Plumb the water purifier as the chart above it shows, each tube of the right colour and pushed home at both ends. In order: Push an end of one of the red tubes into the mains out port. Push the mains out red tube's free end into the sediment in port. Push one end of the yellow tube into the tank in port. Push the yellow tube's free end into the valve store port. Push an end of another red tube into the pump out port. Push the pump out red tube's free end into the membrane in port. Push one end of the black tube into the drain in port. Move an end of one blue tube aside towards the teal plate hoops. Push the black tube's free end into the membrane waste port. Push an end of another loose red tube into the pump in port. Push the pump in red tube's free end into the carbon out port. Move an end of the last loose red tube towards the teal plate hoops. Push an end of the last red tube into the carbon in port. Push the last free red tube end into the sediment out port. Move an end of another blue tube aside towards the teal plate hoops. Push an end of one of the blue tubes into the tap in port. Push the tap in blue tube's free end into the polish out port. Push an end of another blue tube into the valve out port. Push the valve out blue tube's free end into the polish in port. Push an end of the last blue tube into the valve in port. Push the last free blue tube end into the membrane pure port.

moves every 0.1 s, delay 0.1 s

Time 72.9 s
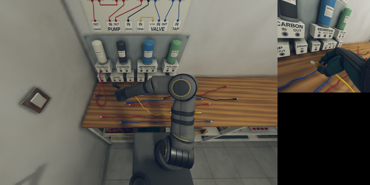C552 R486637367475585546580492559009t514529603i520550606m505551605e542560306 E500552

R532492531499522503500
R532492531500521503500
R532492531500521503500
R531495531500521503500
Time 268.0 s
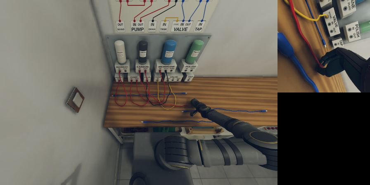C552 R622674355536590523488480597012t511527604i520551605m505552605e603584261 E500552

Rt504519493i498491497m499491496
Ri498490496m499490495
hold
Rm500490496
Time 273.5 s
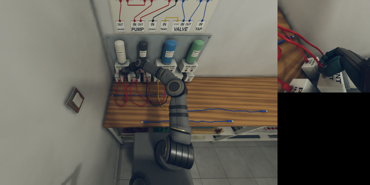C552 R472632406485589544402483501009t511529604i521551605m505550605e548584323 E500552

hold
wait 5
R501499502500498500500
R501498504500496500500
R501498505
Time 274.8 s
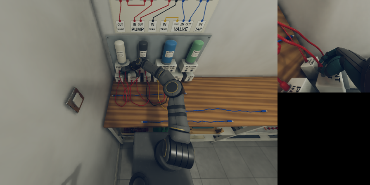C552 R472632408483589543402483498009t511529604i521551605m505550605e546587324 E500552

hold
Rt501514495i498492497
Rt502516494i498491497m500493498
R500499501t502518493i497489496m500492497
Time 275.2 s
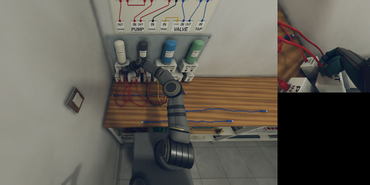C552 R472632408484589543402483498009t512529604i521551605m505550604e546588324 E500552

Rt502519492
hold
R501500501
hold
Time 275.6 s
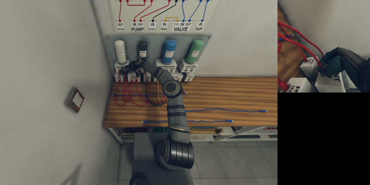C552 R472632408484589543402483498009t512529603i520551605m506550605e545588324 E500552

hold
hold
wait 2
R501500503
R501500505t502523490i498486495m499490495
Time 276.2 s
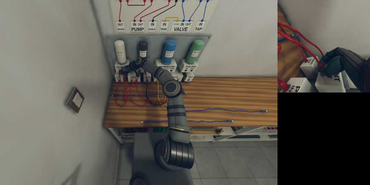C552 R472632408484589543402483498008t512529603i520551605m506550605e545588324 E500552

R501501506t502524490m499489495
R501501507t502524489
R502501508501500500500i497485494
R502501508
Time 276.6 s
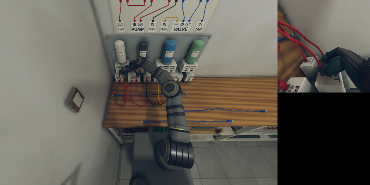C552 R472632410483589543402483498008t512530603i520551605m506550605e544589325 E500552

hold
hold
hold
hold
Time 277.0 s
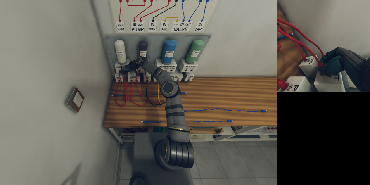C552 R472632411483589543402483497008t512530603i519551605m506550605e543590325 E500552

hold
hold
R501501501t500514495i499491497m499493497
R500501498t500502499i500498499m500499499
R500501495502501500500t500499500i500501500m500501500
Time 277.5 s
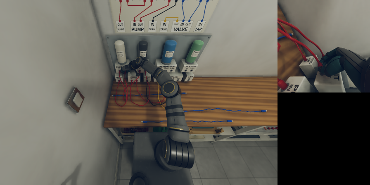C552 R472632410483588544402483497009t512530604i519552605m505550605e543590325 E500552

R500502491504501500500t500499500i500502500m500502500
R500502488505501500500t501499500i500502500m500502500
R501503486505501500500t501499500i500503500m500503500
R501503487505501500500t501497500m500504500
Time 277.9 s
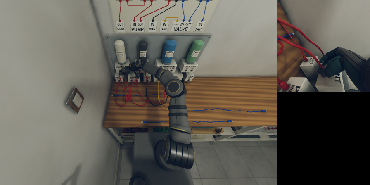C552 R472632407484586548401483498014t511527604i520554605m505552605e548586323 E500552

R501503489505501500500
R501501493
Rt500498500
hold
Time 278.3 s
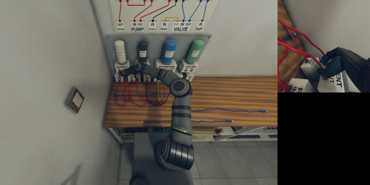C552 R472633403485583553401483498019t512524604i519556606m505556605e552582321 E500552

R501500500t501499501
hold
hold
hold
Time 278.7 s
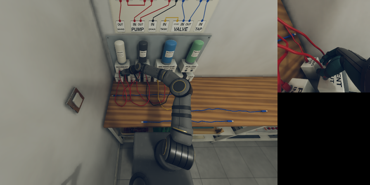C552 R472633403485584553401483498021t513523605i519556606m505556605e552582321 E500552

Rt500502500i501498500m500499500
Rt500506500i501494500m500495500
hold
Rt500506500i500494500m500495500
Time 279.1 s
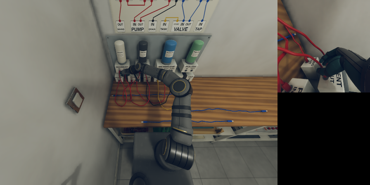C552 R472634403485584553401483498015t513526605i520553606m505553605e552582321 E500552

Rt500504500i499496500m500495500
Rt501509497i499495498m500496498
Rt500501500i500498500m500499500
R501499502t500501500m500498500
R501498505t500504499i500499500m500498500
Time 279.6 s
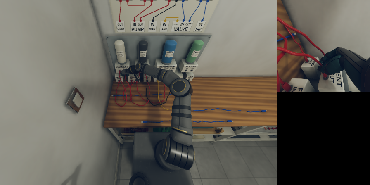C552 R472634403485584553401483498004t513531604i520547605m505549605e553582321 E500552

R501499508t501515494i498493497m499493497
R502500510t501519492i498491496m499491496
R502500511t500514495i499493498m499493497
R503500512
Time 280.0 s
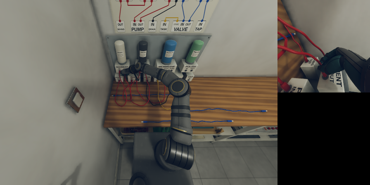C552 R472633405484584552401483498002t514533604i520546605m505549605e551583322 E500552

R504500513t500513495
R505500515t499511496i498494498m500494498
Rt499509497i498495498m500495498
Rt499508498i498496498m499496499
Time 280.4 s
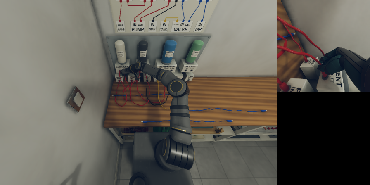C552 R472633407484584552401483497002t515533604i521547606m506549605e550585324 E500552

Rt498507498
Rt498508497i499495498m499495499
Rt498508497i499494498
Rt498509496m499494498
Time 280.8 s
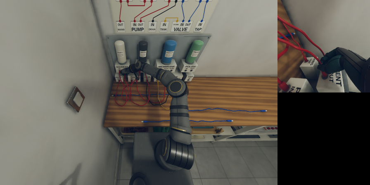C552 R472633407484584552401483497002t516534604i520547605m506549605e550585324 E500552

Rt498510496i498493498
Rt498511496m498493498
Rt498513495i498492497m498492498
hold
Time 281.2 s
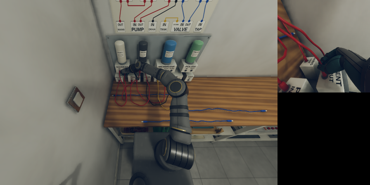C552 R472633407484584552401483497001t516534604i520547605m507549604e550585324 E500552

hold
Rt498512495
Rm498493498
hold
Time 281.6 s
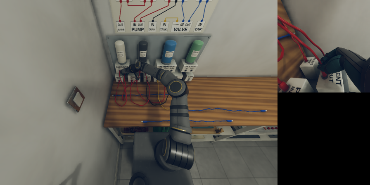C552 R472633407484584552401483497001t516534604i520547605m506549604e550585324 E500552

Ri499493498
Ri499493497
hold
hold
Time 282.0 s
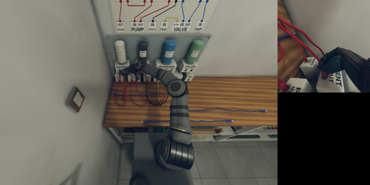C552 R472633407484584552401483496001t516534604i520547605m506549604e550585324 E500552

Rt498513495i498492497m499492497
Rt498515494i498491497m499491497
R506501513t498516493
R507501513
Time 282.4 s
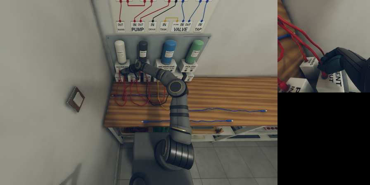C552 R472633407484584552402483496001t517535603i520547605m507549604e550585324 E500552

R508501513t498515494
Rt498513495i498492497m498492497
Rt498512495
Rt497511496i498493498m498492498
